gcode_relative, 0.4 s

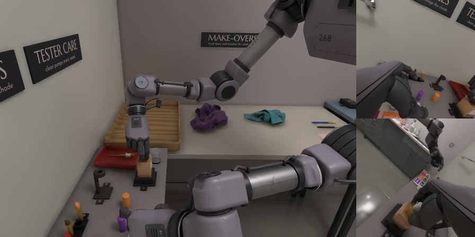R 538 -294 114, -1 -1 -100, 23 97 -1, 24, tips 15 27 124, 22 66 126, 5 65 125, -11 40 64, -27 38 57. L 618 -21 146, -12 -81 -57, -99 15 0, 46, tips 15 -4 124, 24 -88 126, 5 -43 74, -11 -40 66, -27 -38 59. Base. Camera 708 368 574, -37 -82 -43, -91 40 2

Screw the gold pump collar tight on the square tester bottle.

T1 G91 G1 X0.9 Y0.6 Z-0.3 A-0.1 B-0.1 C-44.6 S8.1
T1 M100 (thumb) 0.6 1.7 -0.6
T1 M100 (index) -0.5 -2.3 -0.5
T1 M100 (middle) 0.0 -2.4 -0.2
T1 M100 (ring) -0.1 0.1 -3.4
T1 M100 (little) 0.0 0.0 -1.6
T2 G91 G1 X0.0 Y0.0 Z0.0 A0.0 B0.0 C0.0 S46.8
